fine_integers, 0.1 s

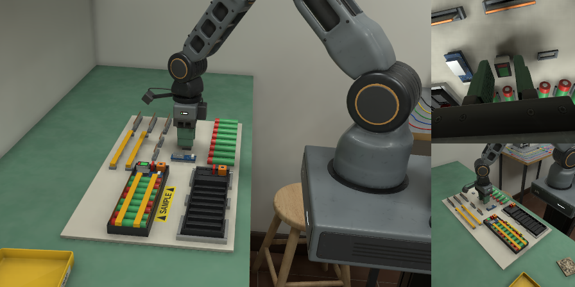R 461 -192 40, 0 0 -100, 4 -100 0, 30. Base. Camera 291 849 559, 8 -89 -45, -99 -11 5
46113,-19187,3954,31406,624,-37,2990,0,0,0

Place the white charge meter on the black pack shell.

46103,-19164,3671,31405,620,-2,2990,22,0,-4
